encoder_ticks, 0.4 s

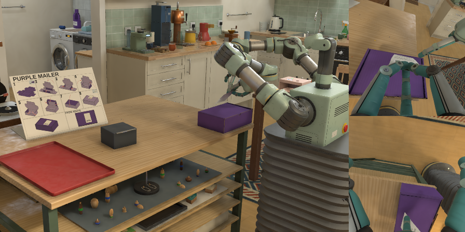R joints 124 22 -123 71 -98 109 25, 584 -215 1034, 3 -17 -99, -93 35 -8, 142, tips 0 -108 127, 93 53 131, -95 55 129. L joints 123 7 -102 124 -154 106 39, 495 -49 1068, 84 -9 -54, 31 -73 61, 0, tips 0 8 144, 6 1 145, -3 -4 145. Torso joints 274. Base. Camera -669 1713 1587, 63 -71 -30, -74 -67 3
3455,2294,653,2857,932,3283,2336,142,0,-108,127,93,53,131,-95,55,129,3452,2123,888,3461,295,3252,2492,0,0,8,144,6,1,145,-3,-4,145,274,0,0,2048

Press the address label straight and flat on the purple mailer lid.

3455,2295,653,2857,932,3283,2336,142,0,-109,127,95,55,128,-96,55,128,3450,2115,886,3456,293,3251,2496,21,0,-9,133,-21,12,124,19,12,125,274,0,0,2048
